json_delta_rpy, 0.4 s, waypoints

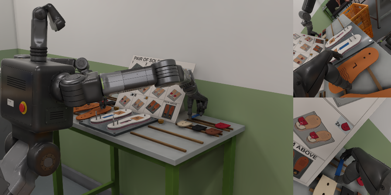R 689 -277 41, -1 0 -100, 100 2 -1, 60, tips 15 8 125, 24 82 126, 6 83 125, -10 40 60, -21 40 54. L 449 186 54, 0 0 -100, -9 100 0, 92, tips 15 7 124, 24 -100 126, 6 -100 125, -10 -40 66, -22 -39 59. Base. Camera -690 -1274 582, 70 67 -26, 69 -72 -1

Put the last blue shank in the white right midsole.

{"right": {"position": {"x": -89.8, "y": 9.0, "z": 26.5}, "rotation": {"roll": 0.0, "pitch": -0.1, "yaw": -0.1}, "grip": 0.47, "thumb": {"thumb_x": 0.9, "thumb_y": 11.3, "thumb_z": -0.2}, "index": {"index_x": -0.7, "index_y": -6.6, "index_z": -0.3}, "middle": {"middle_x": 0.0, "middle_y": -4.5, "middle_z": -0.8}, "ring": {"ring_x": 0.0, "ring_y": 0.5, "ring_z": -2.5}, "little": {"little_x": 0.0, "little_y": 0.7, "little_z": -2.2}}, "left": {"position": {"x": -0.5, "y": -0.6, "z": 0.4}, "rotation": {"roll": -0.1, "pitch": 0.1, "yaw": 0.2}, "thumb": {"thumb_x": 0.1, "thumb_y": 0.0, "thumb_z": 0.0}, "index": {"index_x": -0.1, "index_y": 0.5, "index_z": 0.0}, "middle": {"middle_x": -0.1, "middle_y": -0.5, "middle_z": -0.1}, "ring": {"ring_x": -0.3, "ring_y": -0.1, "ring_z": -0.4}, "little": {"little_x": 0.8, "little_y": 0.4, "little_z": 0.6}}, "base": {"forward": -0.4, "left": -0.4, "turn_left": 0.0}}
